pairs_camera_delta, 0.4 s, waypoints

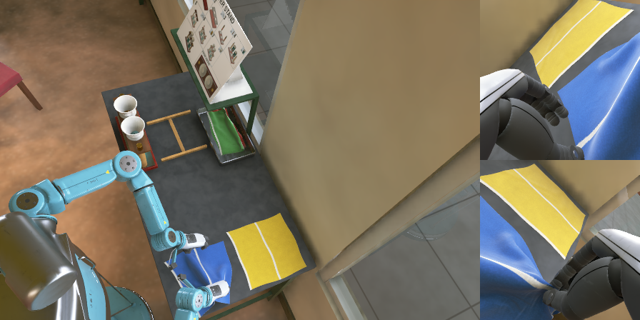R -84 485 1362, -10 49 86, 92 -29 27, 0, tips 17 38 123, 17 53 124, 4 45 125. L -173 346 1458, -9 49 87, -92 30 -27, 40, tips 15 -20 125, 21 -74 125, 4 -75 126. Base. Camera 1500, 10 -50 -86

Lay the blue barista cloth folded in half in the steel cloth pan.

R: position x=-9 y=-1 z=-7 rotation rx=-0.3 ry=-0.6 rz=+0.3 thumb thumb_x=+2 thumb_y=+23 thumb_z=-10 index index_x=+2 index_y=-15 index_z=-7 middle middle_x=+1 middle_y=-8 middle_z=-5 | L: position x=+0 y=+0 z=+1 rotation rx=+0.4 ry=+0.5 rz=-0.2 grip=+1 thumb thumb_x=+0 thumb_y=+0 thumb_z=+0 index index_x=+0 index_y=+0 index_z=+0 middle middle_x=+0 middle_y=+0 middle_z=+0 | base forward=+0 left=-1 turn_left=+0.0
